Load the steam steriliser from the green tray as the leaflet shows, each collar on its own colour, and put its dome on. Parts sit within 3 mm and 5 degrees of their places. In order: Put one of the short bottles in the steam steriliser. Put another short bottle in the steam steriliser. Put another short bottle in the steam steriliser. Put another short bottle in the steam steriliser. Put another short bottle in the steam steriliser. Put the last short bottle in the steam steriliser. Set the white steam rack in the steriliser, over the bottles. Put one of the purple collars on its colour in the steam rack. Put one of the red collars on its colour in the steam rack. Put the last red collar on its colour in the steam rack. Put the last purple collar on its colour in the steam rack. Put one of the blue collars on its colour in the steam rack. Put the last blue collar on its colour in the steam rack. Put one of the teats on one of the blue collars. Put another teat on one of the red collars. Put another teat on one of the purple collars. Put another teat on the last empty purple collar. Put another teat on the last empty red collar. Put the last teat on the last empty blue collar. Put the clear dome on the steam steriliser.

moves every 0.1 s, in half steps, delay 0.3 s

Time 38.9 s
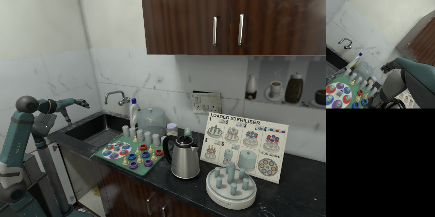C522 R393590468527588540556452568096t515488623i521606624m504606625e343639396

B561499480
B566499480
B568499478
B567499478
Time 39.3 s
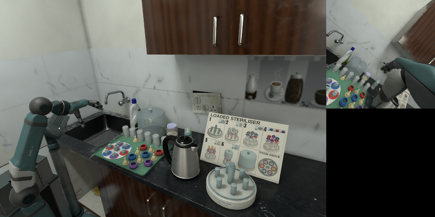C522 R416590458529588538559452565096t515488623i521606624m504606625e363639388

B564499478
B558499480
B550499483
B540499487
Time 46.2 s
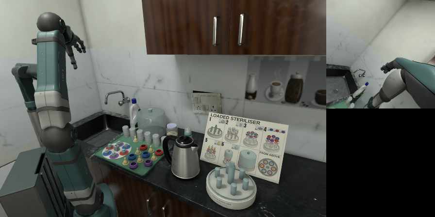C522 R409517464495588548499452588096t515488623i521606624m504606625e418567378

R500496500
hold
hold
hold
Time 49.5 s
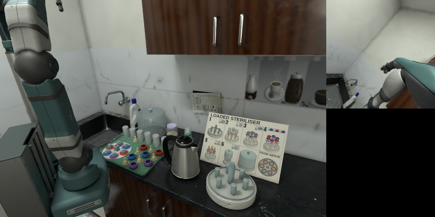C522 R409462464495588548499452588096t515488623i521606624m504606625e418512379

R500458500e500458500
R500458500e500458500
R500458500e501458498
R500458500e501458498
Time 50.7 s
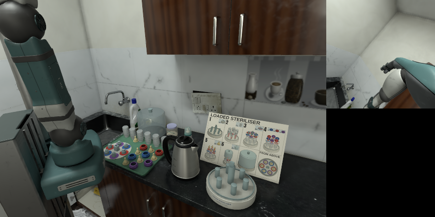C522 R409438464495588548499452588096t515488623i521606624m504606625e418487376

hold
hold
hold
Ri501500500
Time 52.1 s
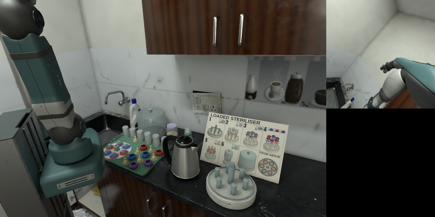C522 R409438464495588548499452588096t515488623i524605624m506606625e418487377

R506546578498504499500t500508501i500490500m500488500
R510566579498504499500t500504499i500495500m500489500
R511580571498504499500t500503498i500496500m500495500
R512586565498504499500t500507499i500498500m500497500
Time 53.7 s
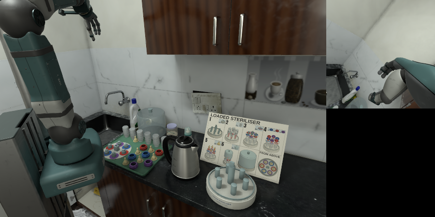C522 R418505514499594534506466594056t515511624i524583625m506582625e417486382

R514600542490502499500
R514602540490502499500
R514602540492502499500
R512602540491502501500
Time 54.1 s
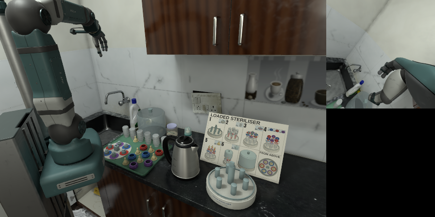C522 R421527523500596528507472596056t515511624i524583625m506582625e417485391

R513602538491502501500
R513604538492502499500
R513604538492500499500
R513604538490500499500
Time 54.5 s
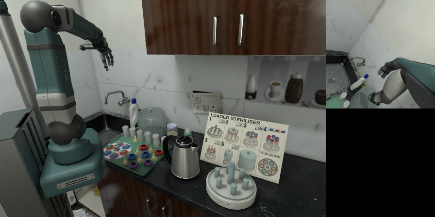C522 R423549531500598521509479597057t515511624i524583625m506582625e418486404

R514604536492502499500
R514604536491502501500
R512604533492502499500
R512604533494500500500
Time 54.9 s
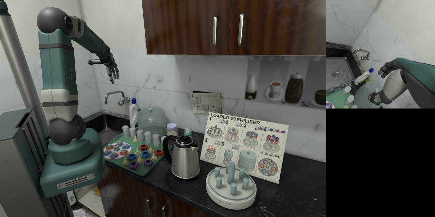C522 R425568538501599515509485598057t515511624i524583625m506582625e419489419

R512604533494500500500
R512604533494502500500
R513604532494502500500
R513606532494502500500
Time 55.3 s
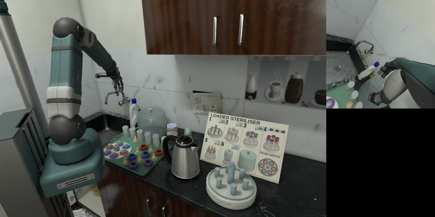C522 R428593546500600508510492599057t515511624i524583625m506582625e421496435

R512606529496500501500
R512606529496500501500
R512606529
R510606528498500499500
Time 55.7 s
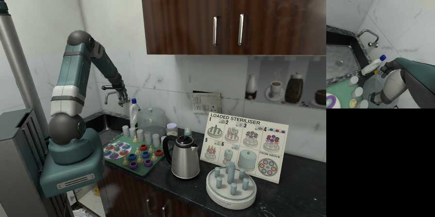C522 R430613552500600503511497599057t515511624i524583625m506582625e424508451

R510606526498500499500
R511604525497502501500
R510594522
R507582517
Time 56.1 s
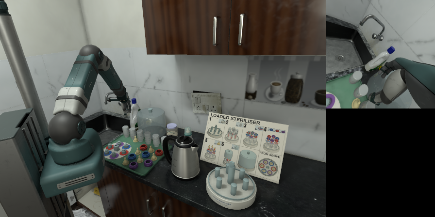C522 R432635558500600501511499599057t515511624i524583625m506582625e426523464

R505560512
R502538507
R501518503
hold
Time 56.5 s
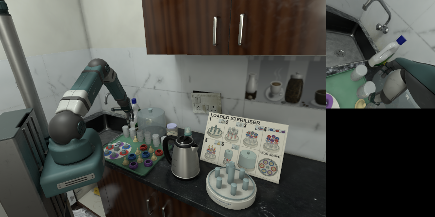C522 R434653561500600500512500599057t515511624i524583625m506582625e427537471

R501500498500500500500
R501498498
hold
hold
hold
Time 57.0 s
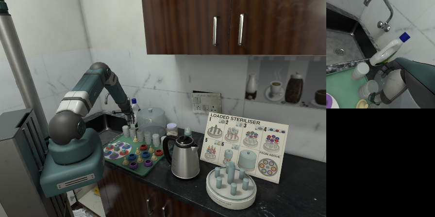C522 R434655562500600500512500599057t515511624i524583625m506582625e427539472

R504510499
R509522499
R507536498500502500500
R504542499t500506500i500495500m500495500
R501540498
R500530500i500495500m500495500
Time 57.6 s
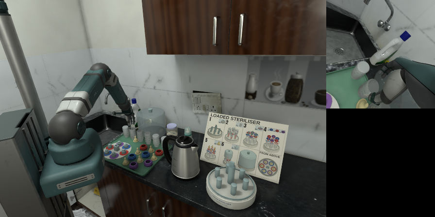C522 R435658562500600500513500599057t515511624i524583625m506582625e428542473

R500516500t500504500i500495500m500495500
Rt500504500i500495500m500495500
Ri500495500m500495500
Rt500499500i500495500m501500500
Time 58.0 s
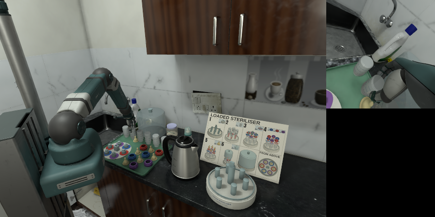C522 R435666562500600500513500599046t515516624i524578625m506577625e428547475

Rt500503499i500499500m500499499
Rt500508499i500499500m500497499
Rt501513498i500498499m500495498
Rt501511499i499496499m500495499
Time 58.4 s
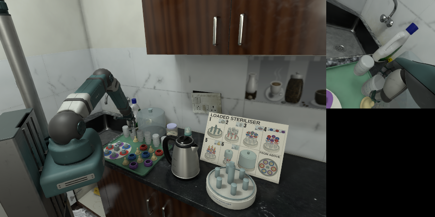C522 R435666562500600500513500599042t515516625i524573625m506574626e428547475

R500498500i499495499m500493499
R500486500
R501470498
R501448492t500511498m500494498
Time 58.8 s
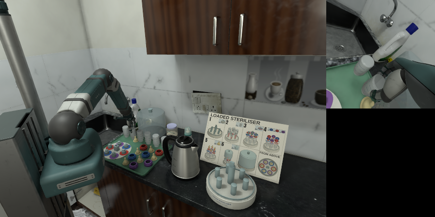C522 R435666562500600500513500599040t515519624i524574625m506574625e428547475

R499430483
R499418464
R502416442500502500500
R510420425500504500500
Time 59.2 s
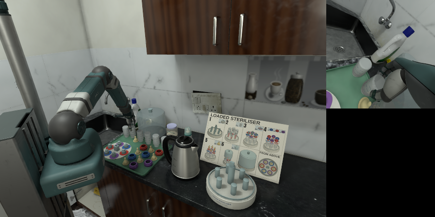C522 R435656560500600500513500599040t515519624i523573625m506573625e428538472

R517426415498506499500
R527434412498508499500
R534440410498510499500
R542444411497512501500
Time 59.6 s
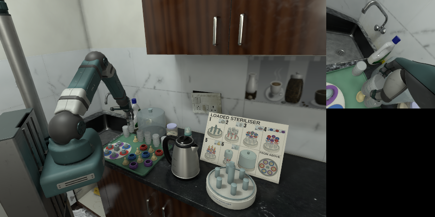C522 R437641548500600501515499599039t515519624i523573625m507573625e428519461

R550448411497514501500
R558450414498514499500
R561454415498516499500
R567456417498518499500
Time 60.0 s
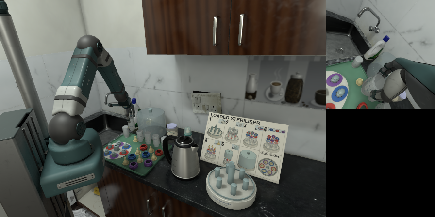C522 R444628530500600501522499597039t515519624i523573625m507573625e430505446

R573458419498520499500
R577460420497522501500
R580464423497524501500
R584466424498526499500
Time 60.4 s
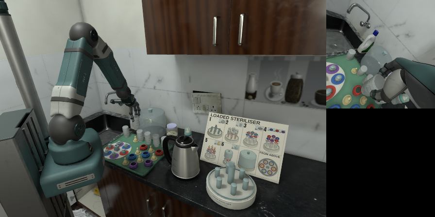C522 R456619512500600501534499594039t515519624i523573625m507573625e432495431

R587468425498526499500
R590470424498526499500
R592472425498528499500
R594476425498528499500
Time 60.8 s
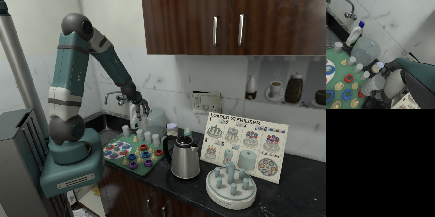C522 R474610495500600500552500585039t515519624i523573625m507573625e433491419

R596478426498528499500
R597482428498528499500
R597482428501528498500
R598486427501528498500
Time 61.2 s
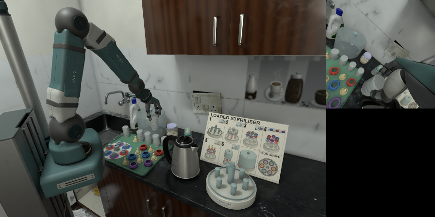C522 R489606482499600500566500575039t515519624i523573625m507573625e434489412

R599488427498526499500
R599494427498526499500
R599498427498526499500
R600500425499524497500
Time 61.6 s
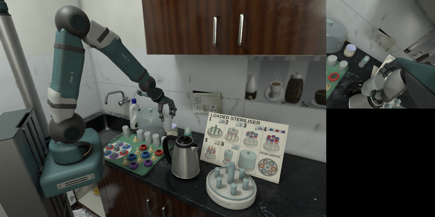C522 R508602468500600501580500561039t515519624i523573625m507573625e438489408

R600504425499524497500
R598510427500524500500
R596516426500522500500
R592522425499520497500
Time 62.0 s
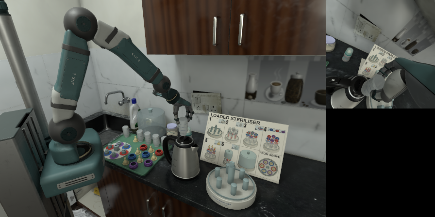C522 R527602455500600500589500546039t515519624i523573625m507573625e446491407

R590528424499520497500
R586534423500520500500
R582542422500518500500
R576550422499516497500
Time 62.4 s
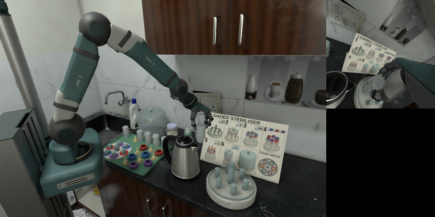C522 R548606439500600500595500530039t515519624i523573625m507573625e458496406

R569560424499516497500
R560570427501516498500
R552578431501514498500
R536580442498510499500
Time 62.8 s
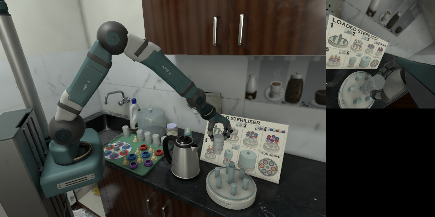C522 R562614425499600500598501519039t515519624i523573625m507573625e471505403

R523574455498508499500
R511558472
R507540485
R502520492
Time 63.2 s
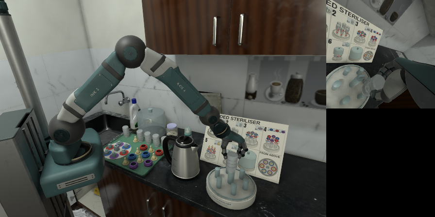C522 R572632412499600500600501510039t515519624i523573625m507573625e483516400

hold
hold
hold
hold
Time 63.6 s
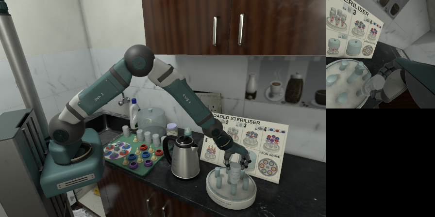C522 R573637410500600500600500509039t515519624i523573625m507573625e485519399

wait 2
R500508500
R501520498500502500500
R501532498
R501540498
R500544500
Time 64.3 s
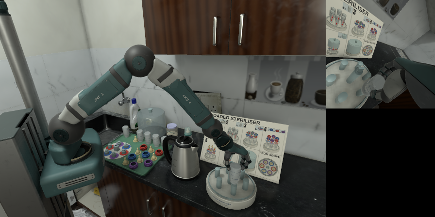C522 R573638410500600500600500509039t515519624i523573625m507573625e486520399

R500546500
R500540500
R500534500
R500526500501500498500
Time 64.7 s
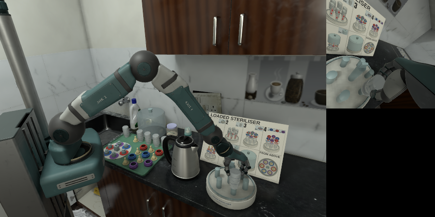C522 R573648410499600500600501508039t515519624i523573625m507573625e490526399

R498518499
R498510499
hold
hold
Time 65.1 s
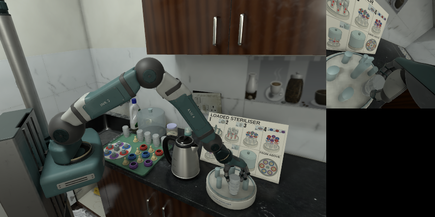C522 R573653410500600500600500508039t515519624i523573625m507573625e492530399

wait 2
R500498500t500505500i500498500m500497500
Rt499500500i500499500m500499500
R500498500t500498500i500502500m500502500
Rt500496500i500504500m500504500
Rt500494500i500507500m500508500
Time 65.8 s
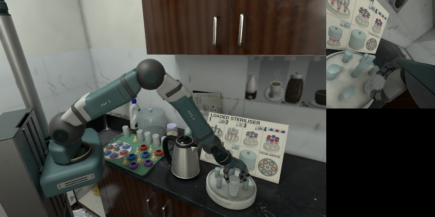C522 R573654410500600500600500508042t515517625i524574625m507574626e492530399

Rt500495500
Rt500498500m500503500
hold
R500488500
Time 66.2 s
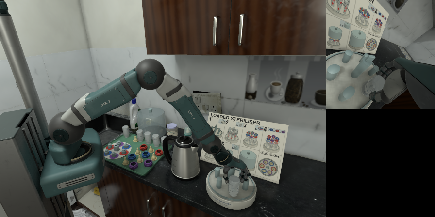C522 R573654410500600500600500508053t515512625i524580625m507581626e492530399

R500474500t500499500i500502500m500502500
R499454508500498500500
R498436520500496500500
R492426544499492502500
R487424567502490501500
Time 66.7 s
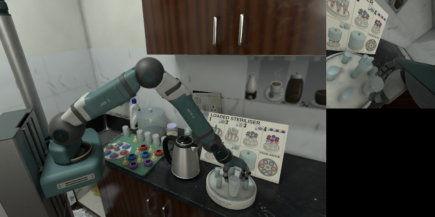C522 R573650410500600500600500508055t515512625i524582625m507582626e490527399

R481430584502486501500
R474438593502486501500
R467448596502484501500
R461454599502484501500
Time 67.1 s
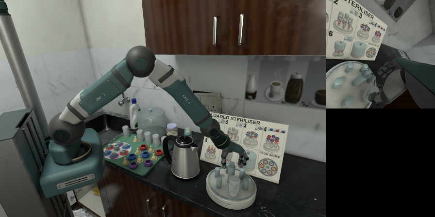C522 R571635420500600501599499514056t515511625i524583625m507583626e483517404

R457462600504484501500
R454470603504486501500
R450478603503486503500
R446484602503484503500
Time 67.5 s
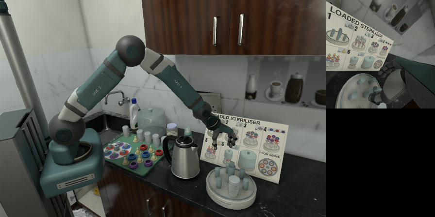C522 R564624440500600502597499526057t515511625i524583625m507583626e475510411

R440490600504484501500
R438496600506484502500
R434504599506486502500
R433510596506484502500
